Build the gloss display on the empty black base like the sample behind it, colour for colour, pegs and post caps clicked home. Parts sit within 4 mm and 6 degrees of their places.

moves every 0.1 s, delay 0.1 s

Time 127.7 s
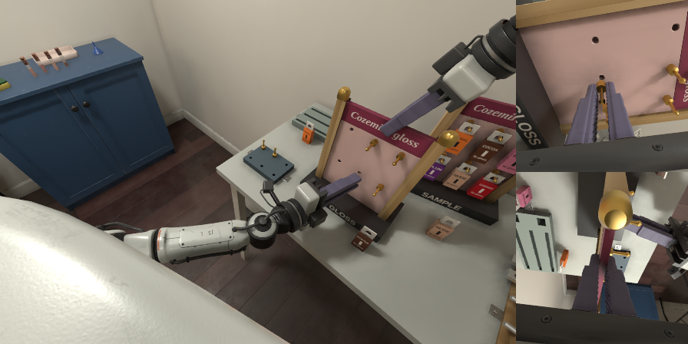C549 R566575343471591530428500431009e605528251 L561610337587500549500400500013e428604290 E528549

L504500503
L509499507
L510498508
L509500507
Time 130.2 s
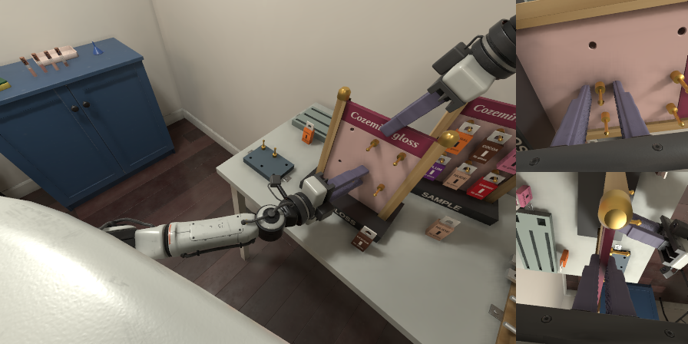C549 R566575343471591530428500431009e605528251 L565609341588500548500400500032e433604292 E528549

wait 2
L496500497
L487500492
L479501489
L474501491498499501500
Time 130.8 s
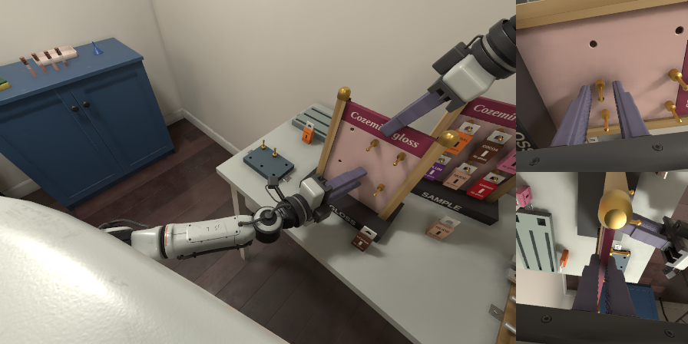C549 R566575343471591530428500431009e605528251 L564609340588500548500400500032e430604291 E528549

L474501499495498503500
L475503513489497506500
L474505524484496509500e479460545
L471508531480494512500e482449550
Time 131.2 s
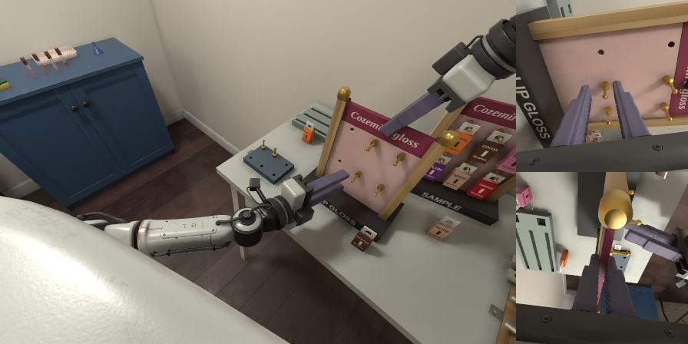C549 R566575343471591530428500431009e605528251 L551610339586509551505401509032e419598296 E528549

L467510535477493514500
L466509535476493514500
L466509534476493514500
L468509532476493514500
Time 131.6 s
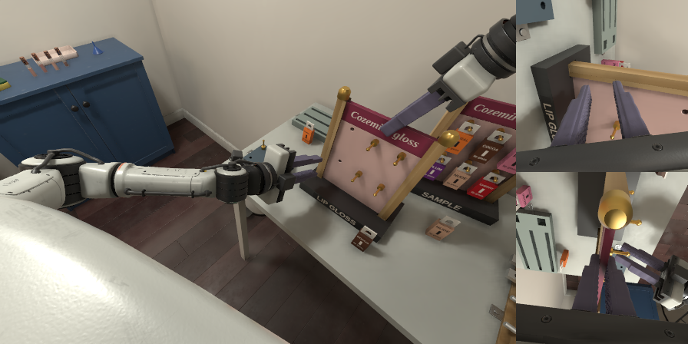C549 R566575343471591530428500431009e605528251 L538613354576541551521411541032e412575314 E528549

L470509530476493514500
L472508529475492514500
L475508528474492514500
L480508525474493514500
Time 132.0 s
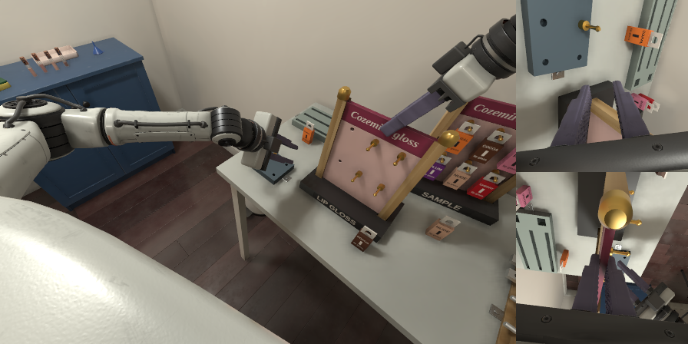C549 R566575343471591531428500431009e605528251 L524617369558572538531437571032e413557323 E528549

L483509522474493514500
L488509517476493513500
L492510514480494512500
L494512513483494511500
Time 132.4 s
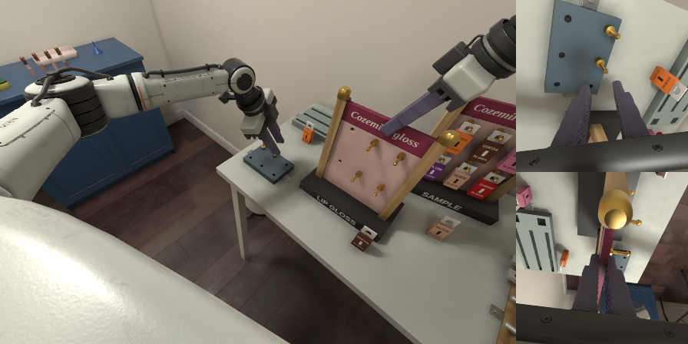C549 R566575343471591531428500431009e605528251 L516621379538592511532476592032e429552329 E528549

L497517510487495508500
L500524506492496506500
L502525503496498503500
L503520501
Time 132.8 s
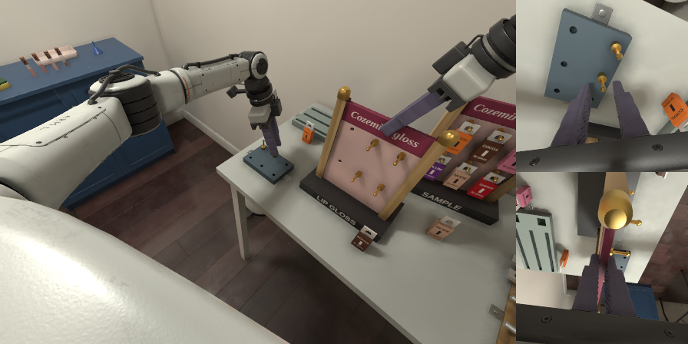C549 R566575343471591530428500431009e605528251 L515628383526596493528499596032e450553330 E528549

L501511501
hold
hold
L500500501
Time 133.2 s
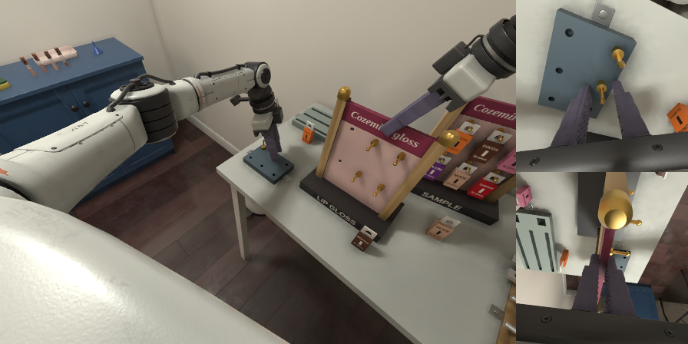C549 R566575343471591530428500431009e605528251 L516634383525596492527500596032e455555329 E528549

hold
hold
L500500500500500500468
hold
hold
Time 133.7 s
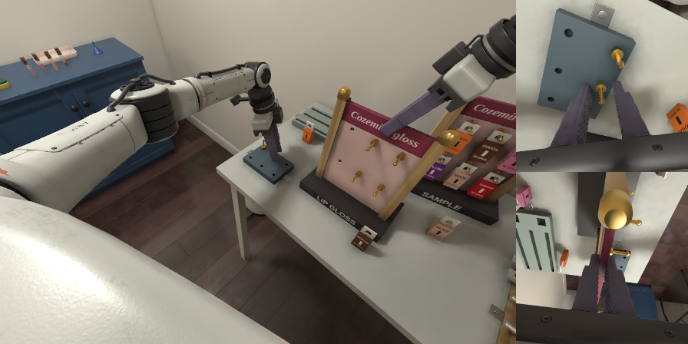C549 R566575343471591530428500431009e605528251 L516634383525597493527500596032e455555329 E528549

hold
hold
hold
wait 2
L500490499501500500500
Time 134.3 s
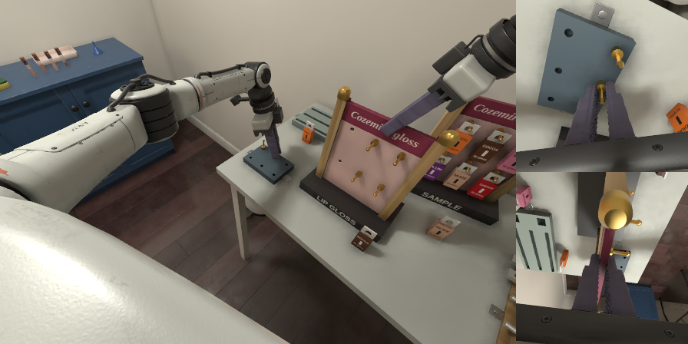C549 R566575343471591530428500431009e605528251 L516634383525596493527500596013e455555329 E528549

L501482498502500499500
L503483495507502496500
L506490491511503494500e457496501
L508494486514504491500
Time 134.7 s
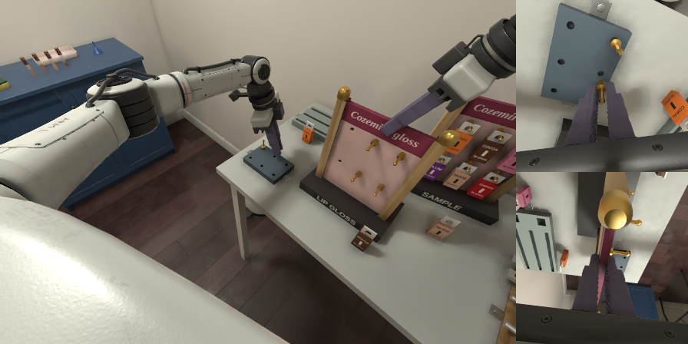C549 R566575343471591530428500431009e605528251 L517628382528596500529491595013e446554330 E528549

L511495482518506489500
L513496478521507488500
L515494476523508486500
L517492474524509485500
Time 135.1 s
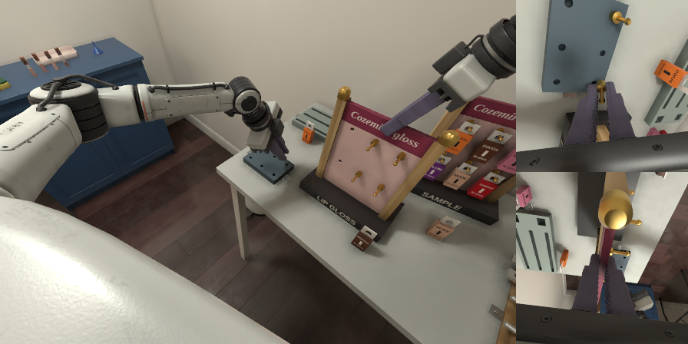C549 R566575343471591530428500431009e605528251 L521626375542588521532464588013e426554328 E528549

L520491474524509485500
L522490475524509485500e480535479
L524488477525508484500e486550471
L525485480526507484500e492553467
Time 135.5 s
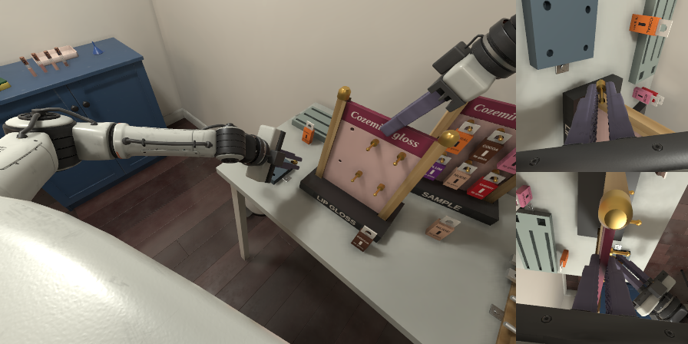C549 R566575343471591530428500431009e605528251 L531622362567561543529426560013e414563321 E528549

L528483480527507484500
L530483481527508484500
L529483482525507485500
L527484484523506487500
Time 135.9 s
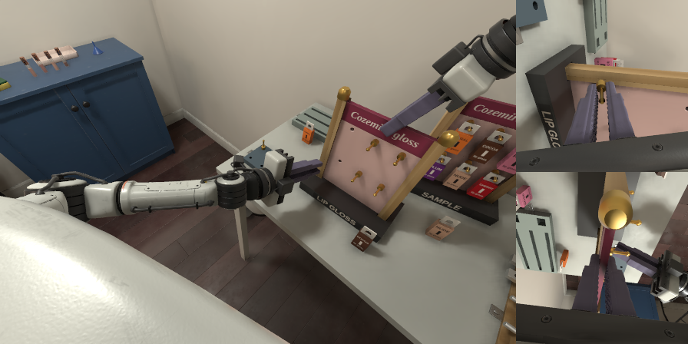C549 R566575343471591530428500431009e605528251 L543614353583523550512404524013e413586306 E528549

L521488488518504490500
L513494492512502494500
L506498497506501497500
hold
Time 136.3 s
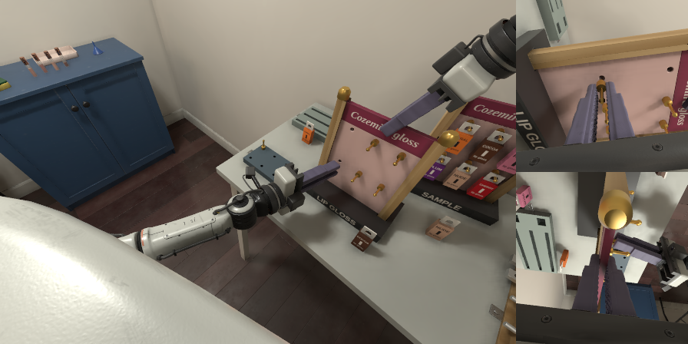C549 R566575343471591530428500431009e605528251 L551610347588501548500400501013e423605285 E528549

hold
hold
L505499504
L510499507
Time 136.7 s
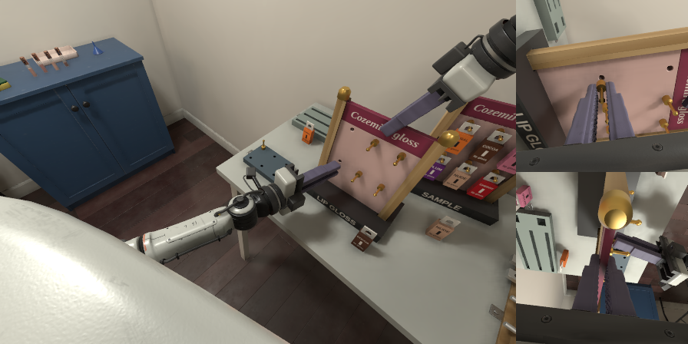C549 R566575343471591530428500431009e605528251 L551610348588500548500400501013e424606283 E528549

L511500508
L508500507
L507500507
L508499509
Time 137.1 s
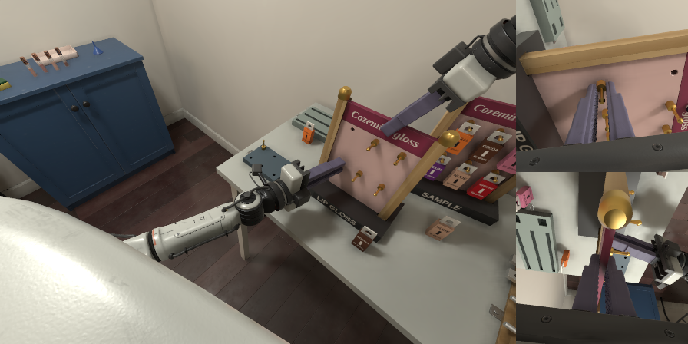C549 R567575343471591531427500431009e605528251 L555610350588500548500400501013e428606285 E528549

L508499509
L509500510
L509500511
L507500509
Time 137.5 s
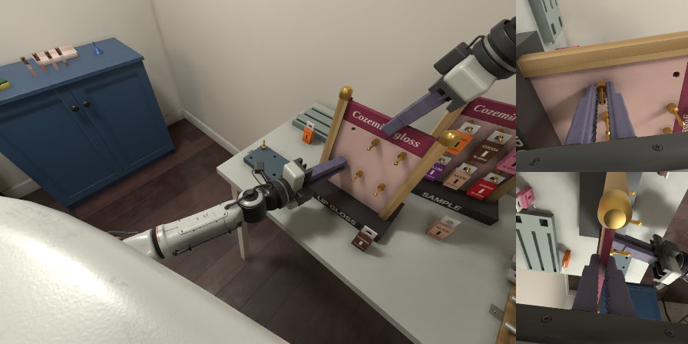C549 R567575343472591531427501432009e606528251 L556610352588500547500400501014e430606287 E528549

L503500505
L501500502
L499500500
L498500499
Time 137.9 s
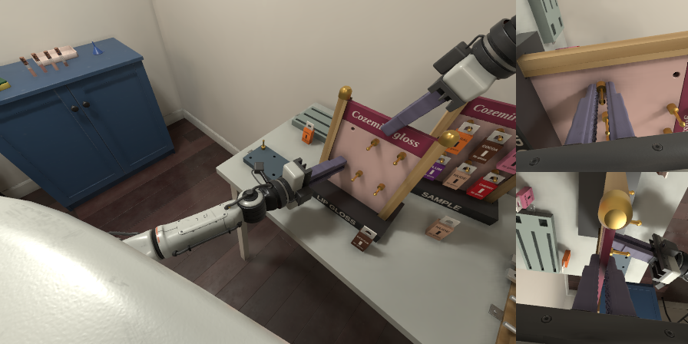C549 R567575343471591531427500431009e605528251 L556610352588500548500400501013e429606286 E528549

L498500499
hold
hold
hold
L499500500500500500519
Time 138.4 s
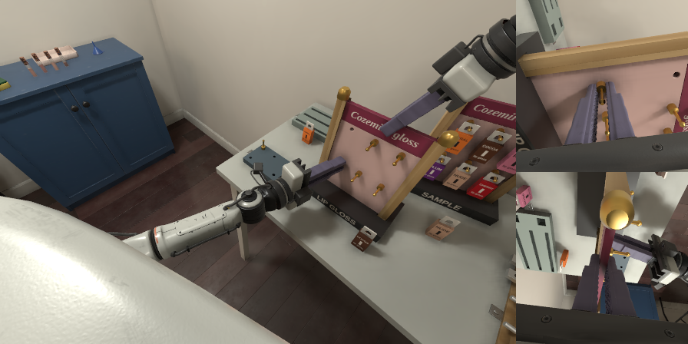C549 R566575343471591530428500431009e605528251 L555610351588500548500400501013e429606286 E528549

hold
hold
hold
hold
L500500499
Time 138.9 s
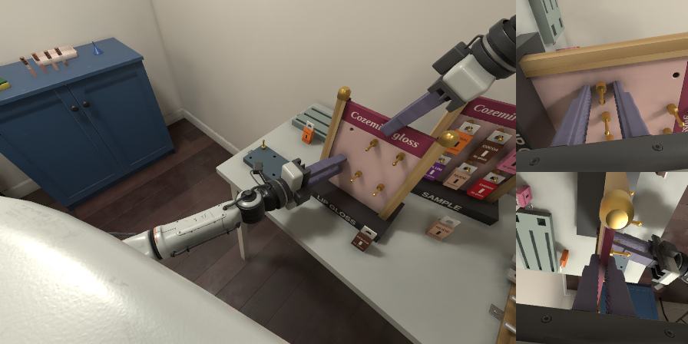C549 R566575343471591530428500431009e605528251 L555610351588500548500400501032e429606286 E528549

hold
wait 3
L494500497
L483500491
L475500489499499500500
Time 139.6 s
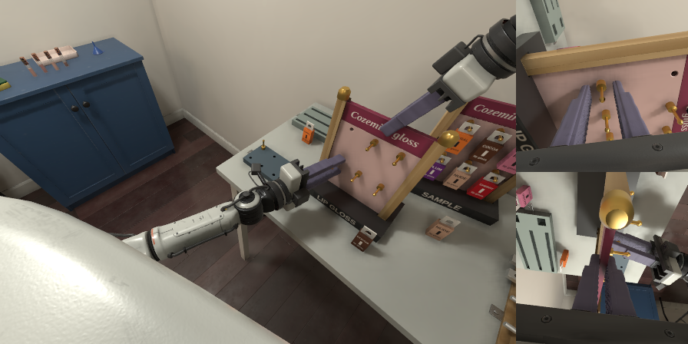C549 R566575343471591530428500431009e605528251 L553610350588500548500400501032e427606285 E528549

L473501493497498501500
L474501506492496502500
L474504521485493504500
L471507535479489506500
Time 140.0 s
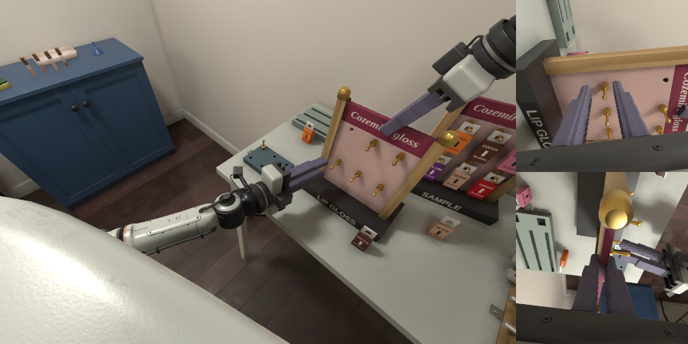C549 R566575343471591530428500431009e605528251 L541610350585507552502401510032e415602286 E528549

L465510543475487507500
L463511544473486508500
L464511542472486508500
L466511538471485508500
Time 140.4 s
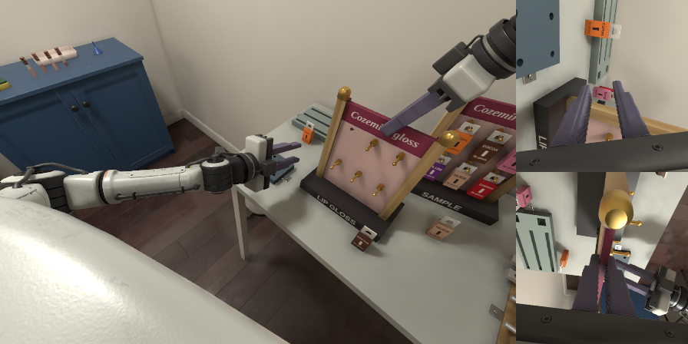C549 R566575343471591531428500431009e605528251 L527614369571537559507412547032e407581306 E528549

L470510533471485508500
L475509528472486508500
L478509523472486508500
L482508518471486508500
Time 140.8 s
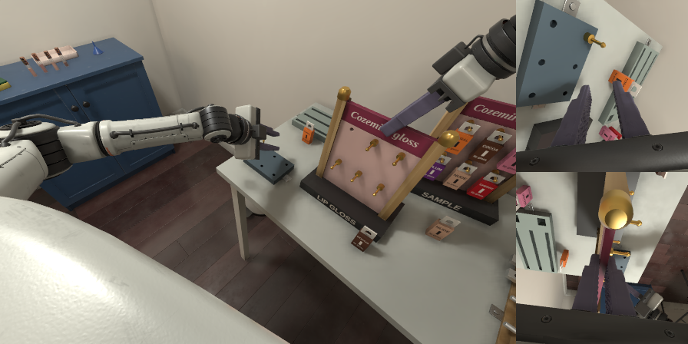C549 R566575343471591531428500431009e605528251 L514618383552569551502439580032e409565318 E528549

L486507515471485508500
L489507513472485507500
L490509510473486507500
L492513509476488507500
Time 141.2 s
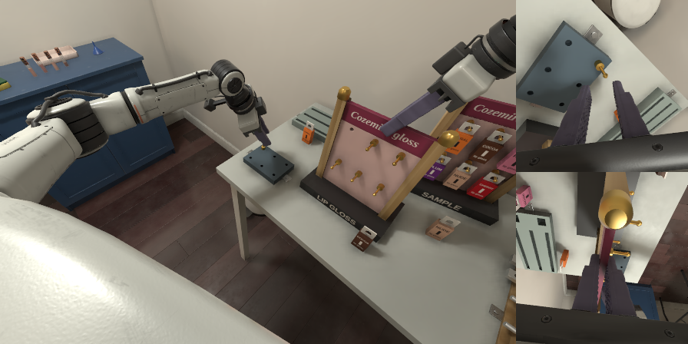C549 R566575343471591531428500431009e605528251 L507622390534591525487478597032e423560326 E528549

L497520508482491505500
L500525506489493504500
L502525504
L502518502
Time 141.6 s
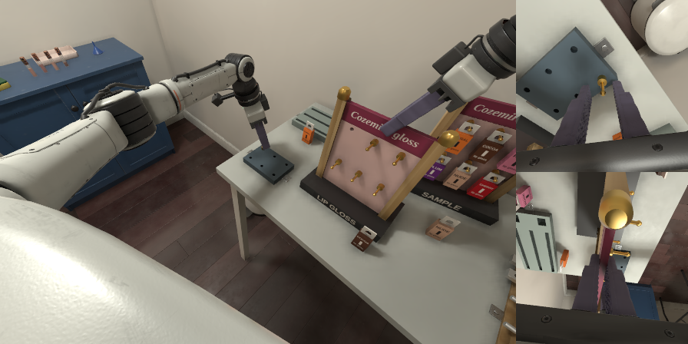C549 R566575343471591531428500431009e605528251 L507630393525597506476500597032e443559329 E528549

L500509501
L500502501500500500500
hold
L500500501
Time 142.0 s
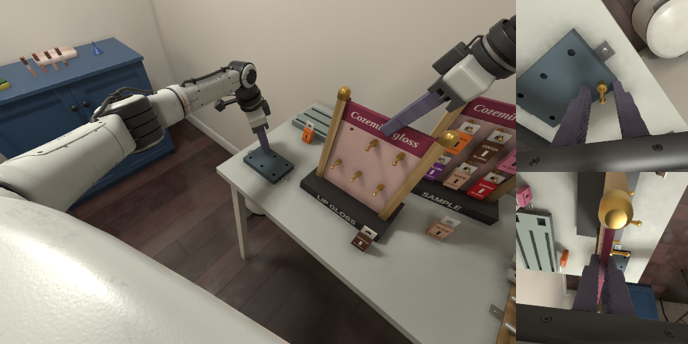C549 R566575343471591530428500431009e605528251 L507634393525597506476500597032e447560329 E528549

hold
hold
L500500500500500500468
hold
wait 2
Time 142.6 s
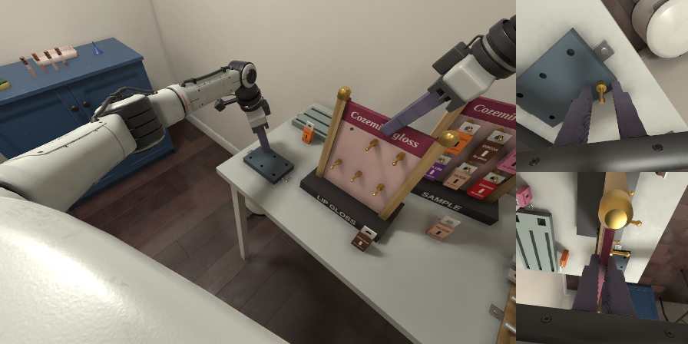C549 R566575343471591530428500431009e605528251 L507634393525597506476500597017e447560329 E528549

hold
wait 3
L500489499501500500500
L501479497502500499500
L505477492506502496500e469496500
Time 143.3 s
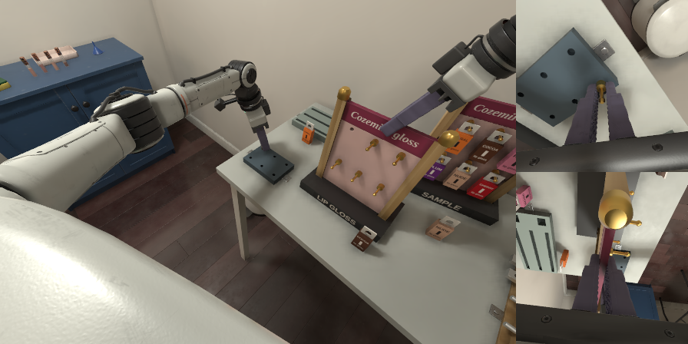C549 R566575343471591530428500431009e605528251 L507632393525597507476500597013e446560329 E528549

L508481486511503494500
L510483479514504491500
L513481475517506489500
L516479472519507488500
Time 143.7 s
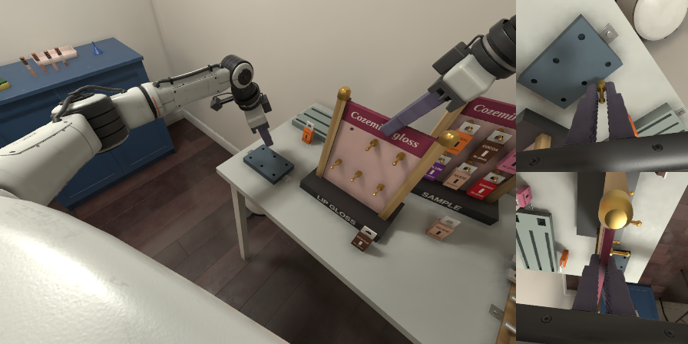C549 R566575343471591530428500431009e605528251 L510623388534592520479486597013e429560327 E528549

L520477468521508487500
L523473466524508485500
L526471466526509484500
L529469467526509484500
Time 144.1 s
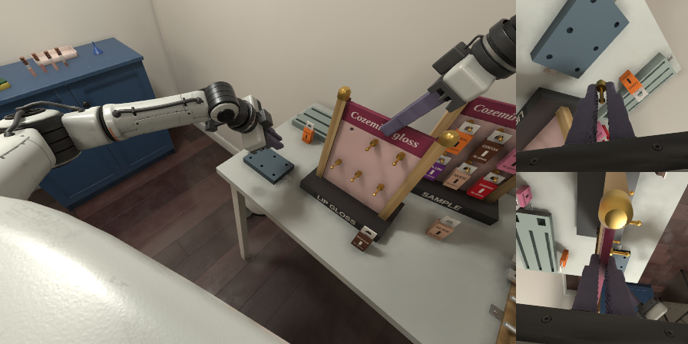C549 R566575343471591530428500431009e605528251 L517615376551576540483463591013e411562320 E528549

L533468470526509484500
L536468473527509484500
L537468475527508484500
L537467477527508484500
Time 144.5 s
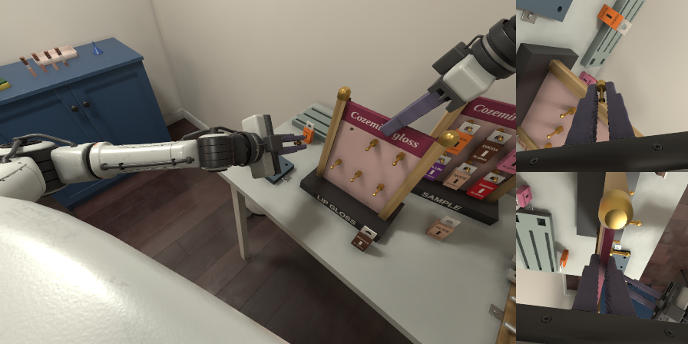C549 R566575343471591530428500431009e605528251 L532599360574537556481431570013e407573312 E528549

L536469479525507485500
L532474481523506487500
L523481485518504490500
L515488490511503494500e517523479
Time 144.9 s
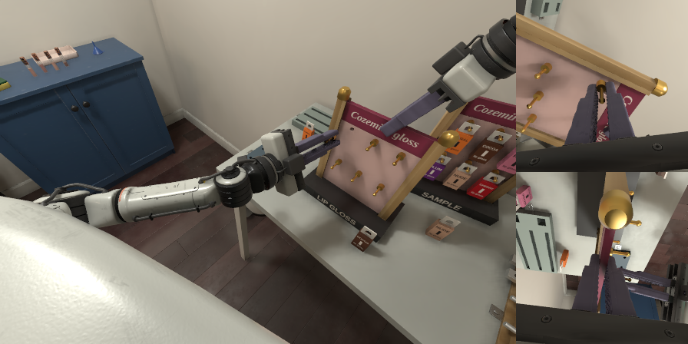C549 R566575343471591530428500431009e605528251 L545587351584502555471417547013e416593300 E528549

L507494496506502497500e509510491
Le503503497
hold
hold
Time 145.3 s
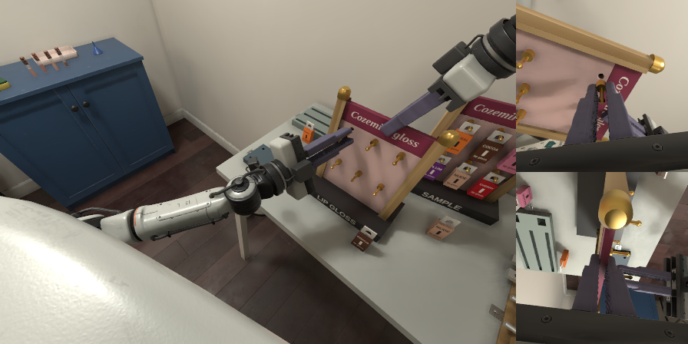C549 R566575343471591530428500431009e605528251 L551583347586487550466413536013e421599294 E528549

L506499505
L511499509
L511500509
L508500508
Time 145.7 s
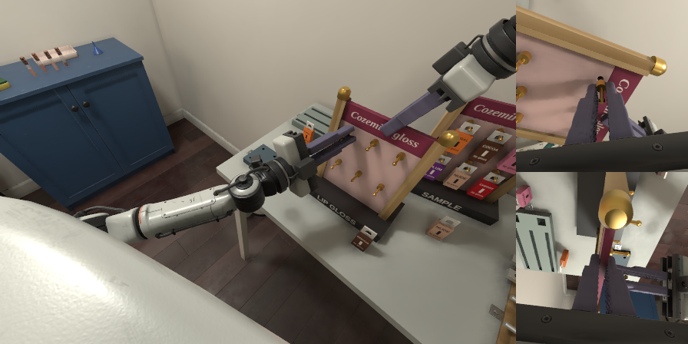C549 R566575343471591531428500431009e605528251 L553582349586487550466413536013e424599296 E528549

L507500507
L507500507
L507499507
L507499507
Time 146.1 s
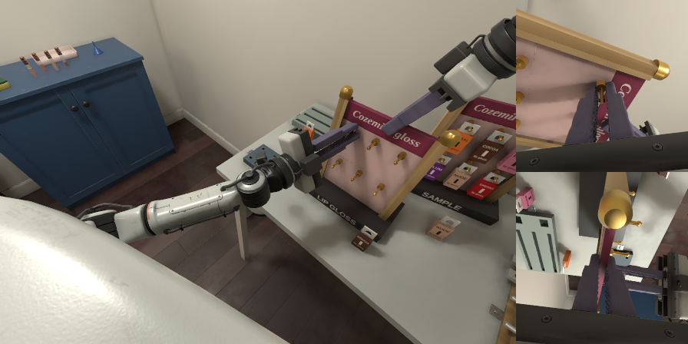C549 R567575343471591531427500432009e605528251 L556583352585487550466413536013e426599297 E528549

L508500508
L508500509500499500500
L508500508
L506500507
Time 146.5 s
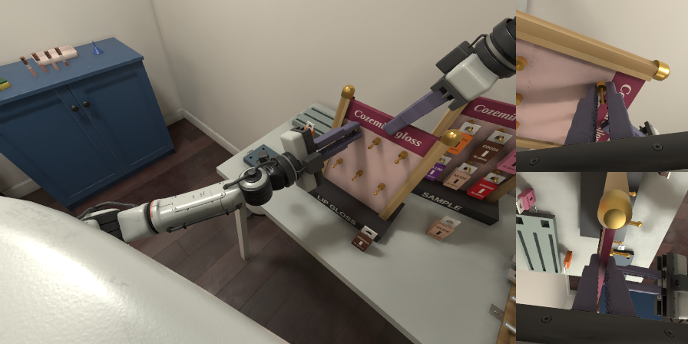C549 R568575344471591531426500432009e605528251 L557583353586487550466413536013e428599298 E528549

L503500504
L500500500
L498500498
L497500498
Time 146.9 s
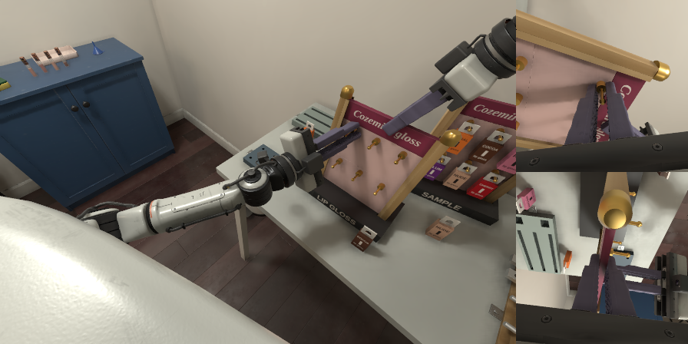C549 R567575343472591531427500432009e605528251 L556583352585487551466413536013e427599297 E528549

L498499498
hold
hold
hold
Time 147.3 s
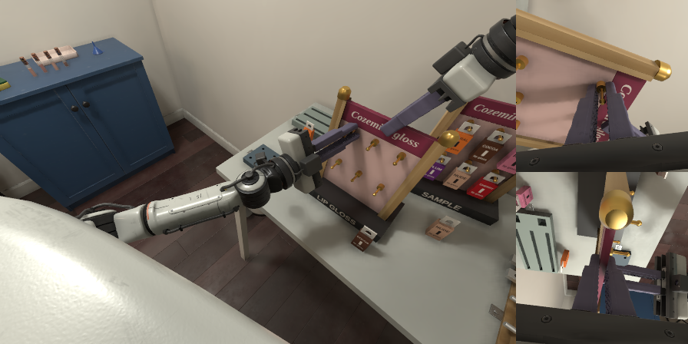C549 R566575343471591531428500431009e605528251 L555583351585487551466413536013e426599297 E528549

L500500500500500500540
L500500500500500500540
L500500500500500500540
L500500500500500500537
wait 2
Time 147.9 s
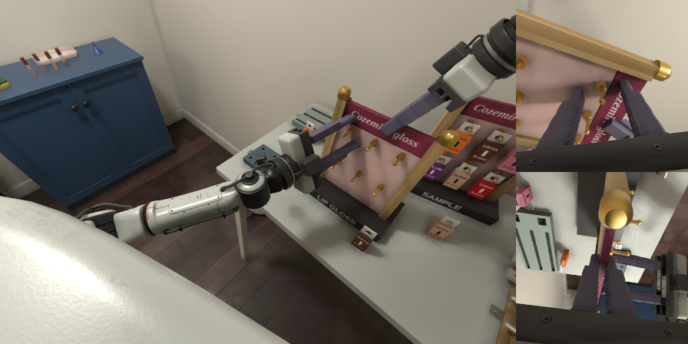C549 R566575343471591531428500431009e605528251 L555583351585487551466413536052e426599297 E528549

hold
hold
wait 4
Le499497504
Le497492510
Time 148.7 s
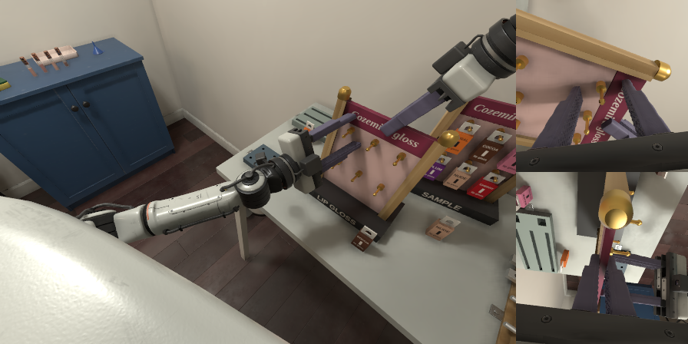C549 R566575343471591531428500431009e605528251 L555583351585487551466413536058e426599297 E528549

Le496488515
Le495485516
L496500498e492487512
L487501492e484493501
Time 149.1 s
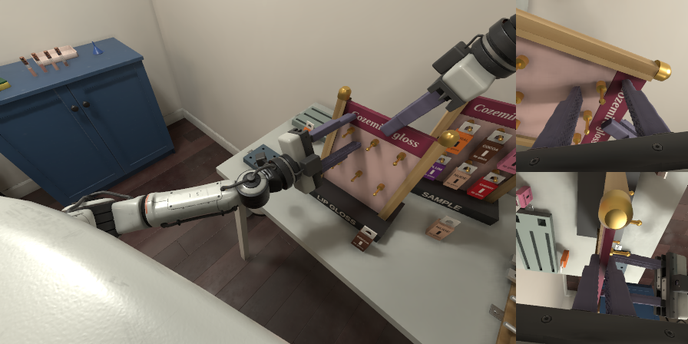C549 R566575343471591530428500431009e605528251 L555583351585487551466413536058e424595302 E528549

R501500501 L480504486499500500500e479498493
R503500503 L479506484497499500500e479499490
R504500504 L486509482492497499500e488501492
R505500505 L498514480484493499500
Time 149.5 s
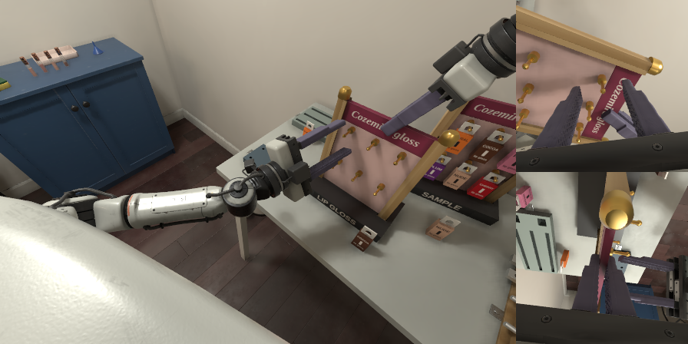C549 R567575343471591530428500431009e605528251 L548584346585489552466414538058e416592301 E528549

R504500504 L506518478478490499500
L510522475474488500500
R500500500 L511524473472487500500
R497500498 L511524471472488500500
